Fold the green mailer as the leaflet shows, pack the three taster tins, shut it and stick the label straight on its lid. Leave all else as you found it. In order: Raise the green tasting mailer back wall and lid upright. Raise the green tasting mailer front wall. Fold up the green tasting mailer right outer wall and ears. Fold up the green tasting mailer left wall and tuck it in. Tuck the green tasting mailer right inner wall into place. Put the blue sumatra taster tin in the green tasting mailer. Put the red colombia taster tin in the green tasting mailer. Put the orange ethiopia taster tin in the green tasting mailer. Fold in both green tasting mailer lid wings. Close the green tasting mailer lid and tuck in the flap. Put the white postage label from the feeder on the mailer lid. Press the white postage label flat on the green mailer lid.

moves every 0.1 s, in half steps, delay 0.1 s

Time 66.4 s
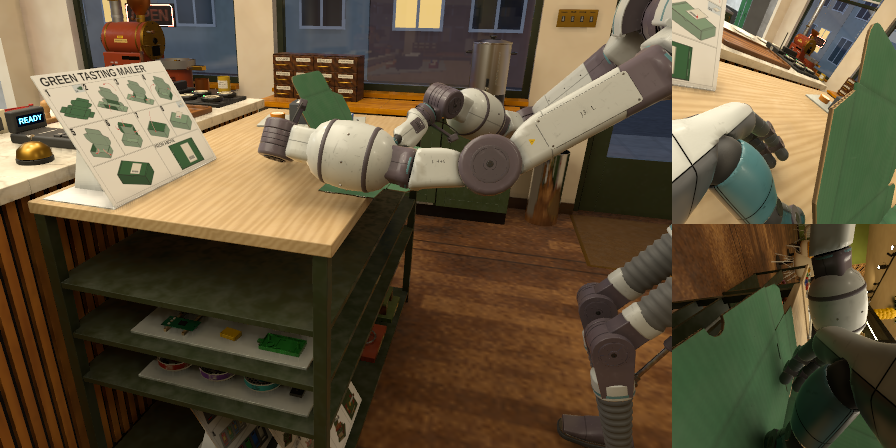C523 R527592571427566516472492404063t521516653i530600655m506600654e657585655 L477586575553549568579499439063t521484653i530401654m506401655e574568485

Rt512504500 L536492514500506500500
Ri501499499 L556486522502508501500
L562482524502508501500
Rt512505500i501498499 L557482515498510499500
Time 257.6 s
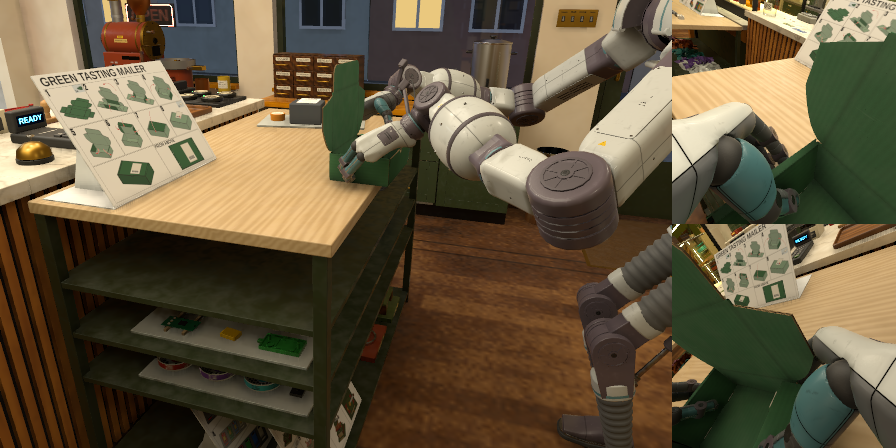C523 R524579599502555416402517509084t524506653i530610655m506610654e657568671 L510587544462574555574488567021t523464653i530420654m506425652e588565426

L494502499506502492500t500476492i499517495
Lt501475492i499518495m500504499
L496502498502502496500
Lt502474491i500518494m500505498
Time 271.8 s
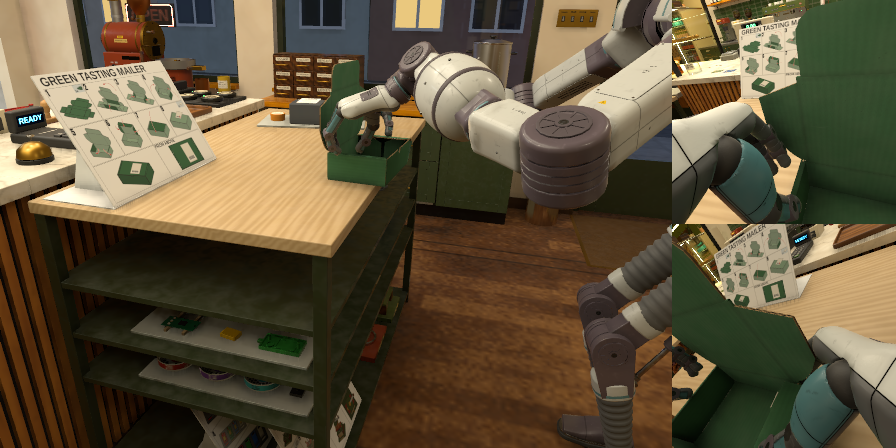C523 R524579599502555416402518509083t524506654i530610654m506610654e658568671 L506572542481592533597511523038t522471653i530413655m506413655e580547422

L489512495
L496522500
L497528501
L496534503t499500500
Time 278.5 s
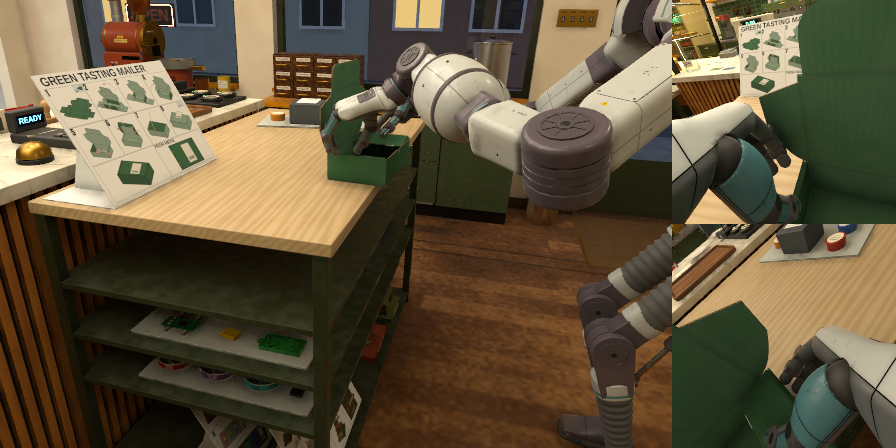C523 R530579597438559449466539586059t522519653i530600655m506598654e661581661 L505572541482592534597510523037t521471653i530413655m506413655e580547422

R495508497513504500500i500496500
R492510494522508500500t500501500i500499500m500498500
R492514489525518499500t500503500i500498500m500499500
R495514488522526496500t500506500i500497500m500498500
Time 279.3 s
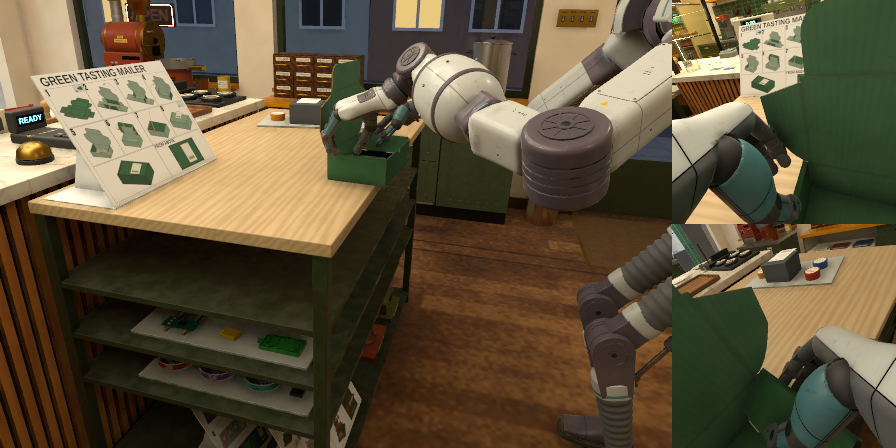C523 R529583596432570477486519597050t522524653i530595655m506595654e650583651 L505572541482592534597510523037t521471653i530413655m506413655e580547422

R494522504508502493500t499504500i500496500m500497500
R494518512504486496500t499505500i500497500
R496518516509486500500t500505500i500496500m500497500
R500516509517494502500t500508499i500495500m500496500
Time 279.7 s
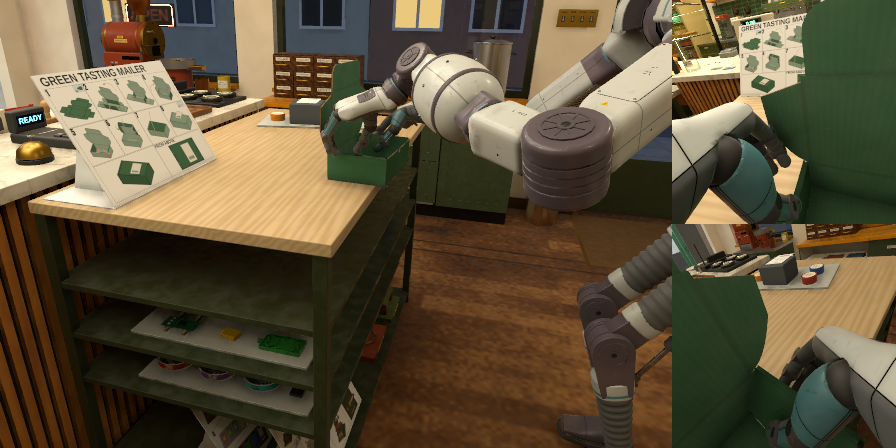C523 R529586597435573480486514598043t522527653i530590654m506592654e648583650 L505572541483592534597510523037t522471653i530413655m506413655e580547422

R501516503523498503500t500509498i500495499m500496499
R500516500525500504500t500509498i500495499m500496499e495492506
R501516503523500503500t500508498i500495499m500496499e495492506
R503514504519500503500t500507499m500496500e496494504
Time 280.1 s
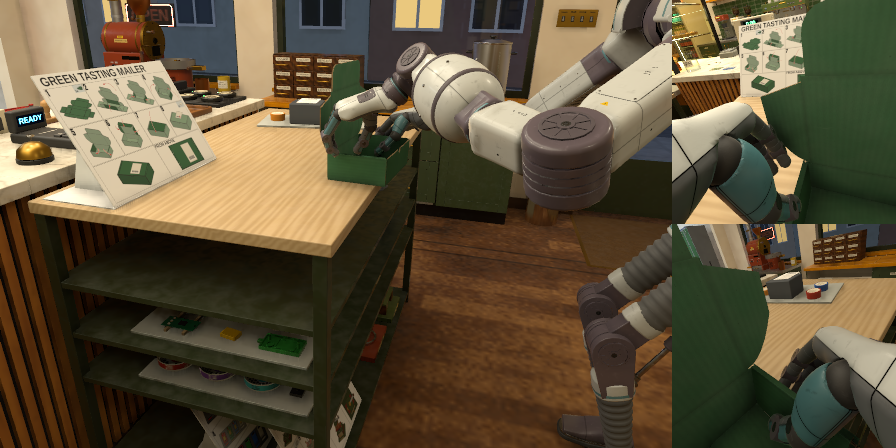C523 R530589598433574491484498599030t523535652i530584653m506587653e649582652 L505572541482592534597510523037t522471653i530413655m506413655e580547422

R502510505513502502500t500507499i500496499m500497500 Lt494505500
R500506504506504501500t499508499i500496499m500497500
Rt498509498i500495499m500496499
R496504504498502499500t498511498i500496500m500496500
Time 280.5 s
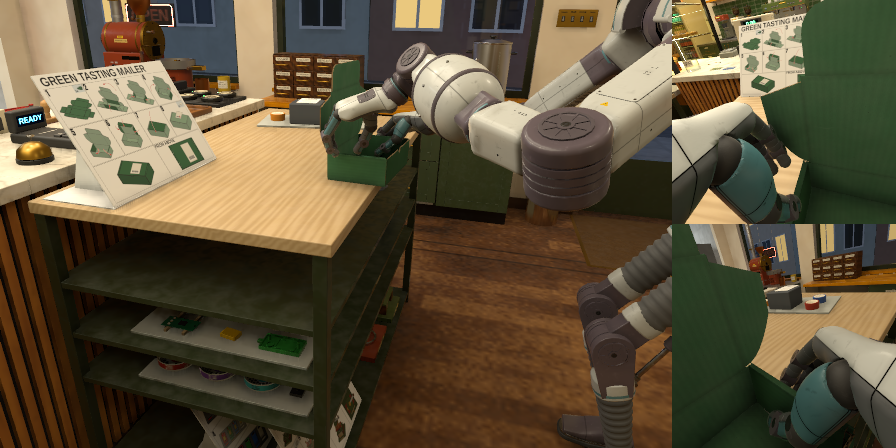C523 R531589598432573498486490598022t525538652i530579652m506583653e648581652 L505572541482592534597510523037t522471653i530413655m506413655e580547422

R497504505496502498500t498511497i500496500m500496500
R496504507495500497500t499513497i500496500m500497500
R496504507495500497500t499513497i499494499m500496500
R496502507494500499500t499514496i499494498m500496499 Lt493505501
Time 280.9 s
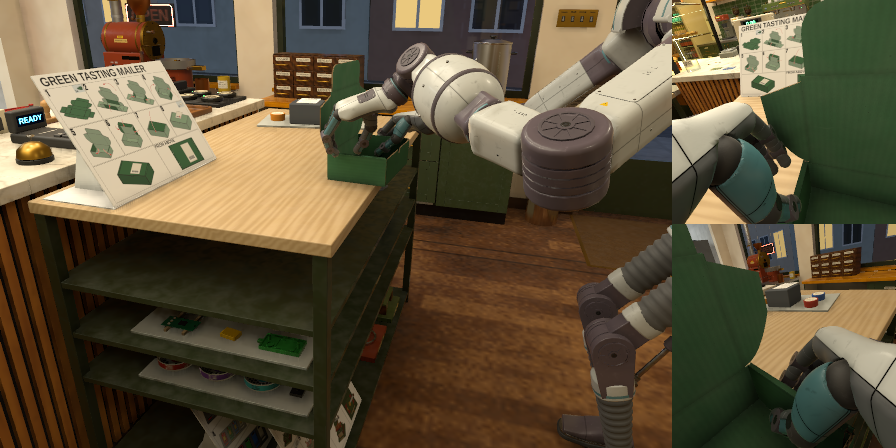C523 R531590598433574496486492599014t524542651i530575653m506578653e648582652 L505572541482592534597510523038t522471653i530413655m506413655e580547422

Rt499515495i500493498m500496499
R497502505494500499500t500516495i500492498m500496499 Lt493504501
R497502505494500499500t500517495i500491498 Lt493504500
R497500505492500498500t500518494i500490497m500497500
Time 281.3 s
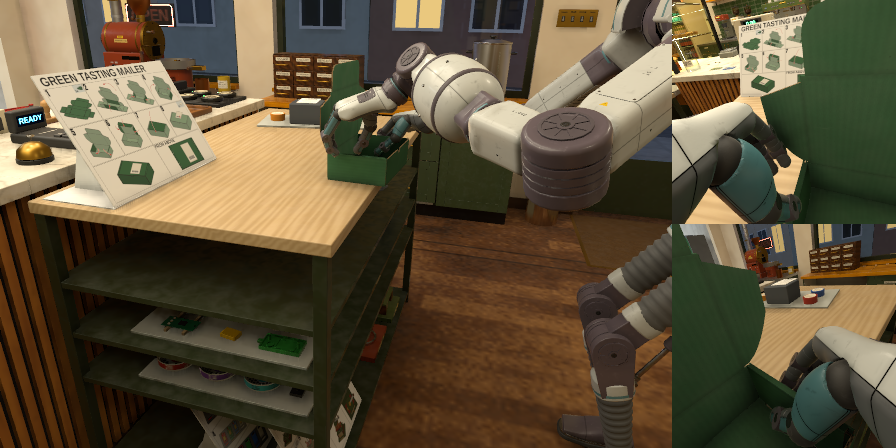C523 R530589598433574494486496599010t524543651i530574653m506573652e648582652 L505572541482592534597510523037t522471654i530413655m506413655e580547422

R496500507492498498500t500519493i500489496
R496500507492498498500t500521493i500487496m500497500
R497500505492498498500t501522492m500497499
R497498505492498498500i499486495
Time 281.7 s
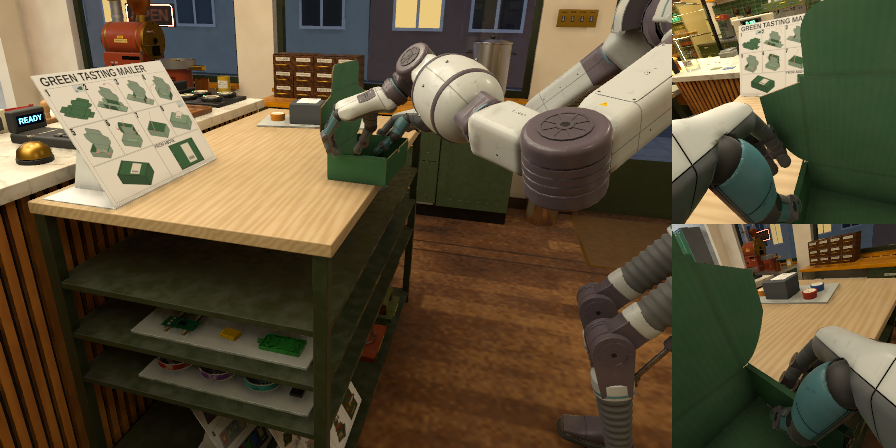C523 R530589598433574491487500599008t524544652i530574653m506570652e649582651 L505572541483592534597510523038t522471653i530413655m506413655e580547422

R499498506492498498500 Lt492503500
R499500506490498497500
R499500506489498499500t501522492
R499498506489498499500
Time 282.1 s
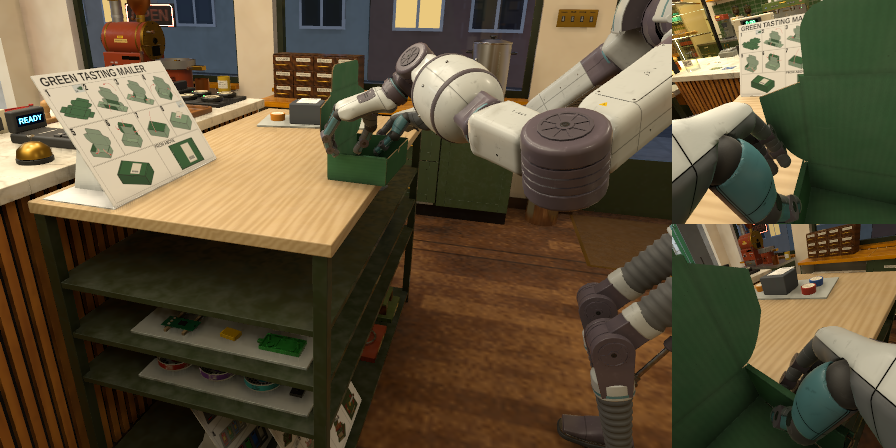C523 R530589598434574488487505599006t523544652i529574653m506569651e649583651 L505572541483592535597510523038t522471653i530413655m506413655e580547422

hold
hold
Lt492502500
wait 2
R495502502505494498500e495488511
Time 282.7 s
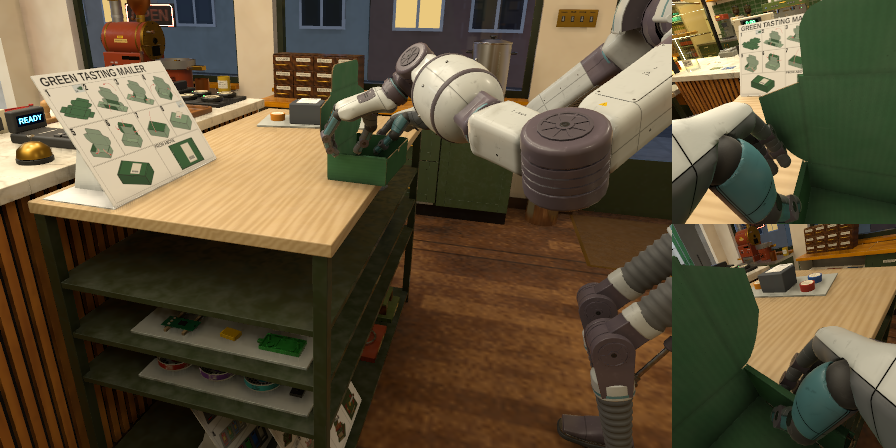C523 R530589598433574487488507599006t523545652i529574653m506569651e649584651 L505572541483592535597510523038t522471653i530413655m506413655e580547422

R492506498515494496500
R491508495522496496500
R493512496523498494500
R495512497522498491500t501522492i501483494m500498500
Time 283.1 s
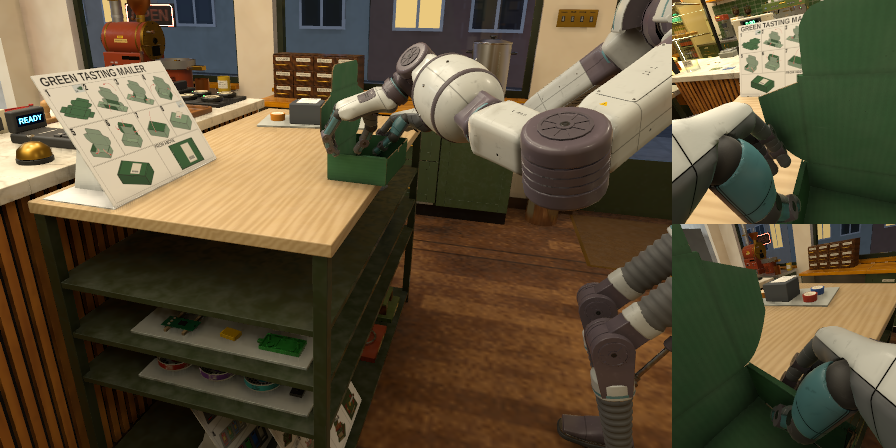C523 R530589598435576496487494599006t524546652i529575653m506569651e646582651 L505572542482592534597510523037t521470653i530413655m506413655e580547422

R495514497521498490500e479486496
R494516499515500492500e481488497
R491516500512500495500 Lt492503500
R491516500507498495500
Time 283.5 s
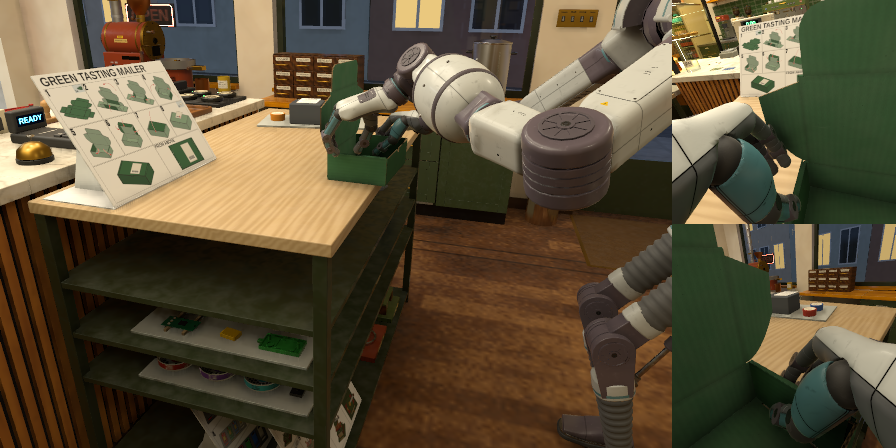C523 R530590598438578506487482598004t526547652i531576654m506567651e642579649 L505572541482592534597510523037t522470653i530413655m506413655e580547422

hold
Rt497519493i499480493
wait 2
R493516501t498510497i499490497
Rt501500500i500499500 Lt491504500
Rt500499500i500501500m500501500
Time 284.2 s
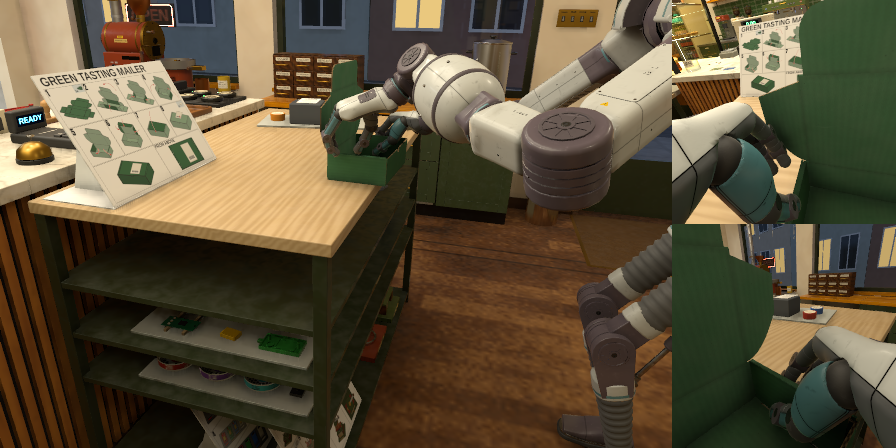C523 R530590598439579508487480597004t526547652i530576654m506567651e641579649 L505572541482592534597510523037t522470653i530413655m506413655e580547422

hold
Rt499499500i500501500m500502500
Rt499499500m500502500
R496504500500500500500t499498499i500502499m500503500
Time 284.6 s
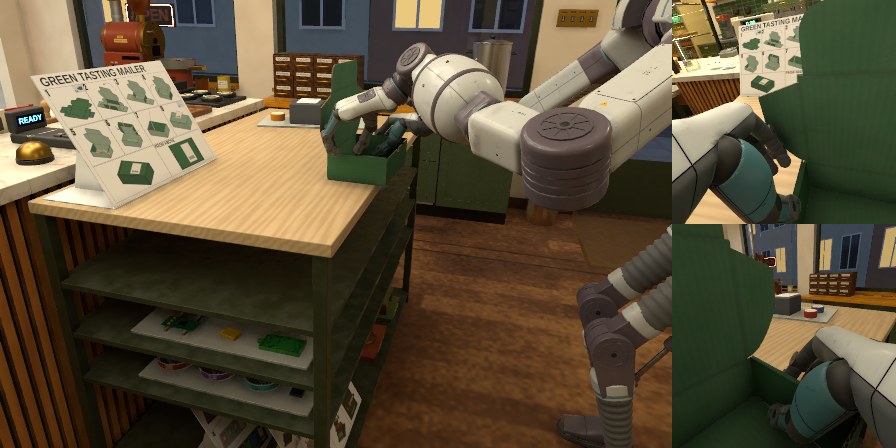C523 R529591598439579507486480597008t527545652i530579654m506568651e641579649 L505572541482592534597510523037t521471653i530413655m506413655e580547422

hold
R498502499
R498498499t499499500
R500496500t494494502i499501501m500508503
